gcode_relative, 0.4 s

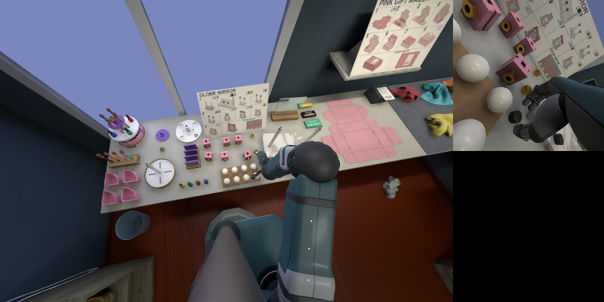R 214 489 40, 26 0 -97, -2 100 0, 38, tips 15 21 124, 24 74 125, 6 74 125. Base. Head 80 67. Camera -50 231 913, 7 38 -92, 99 -17 0

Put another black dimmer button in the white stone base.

G91 G1 X0.0 Y-0.9 Z-18.4 A0.0 B0.0 C0.0 S38.7
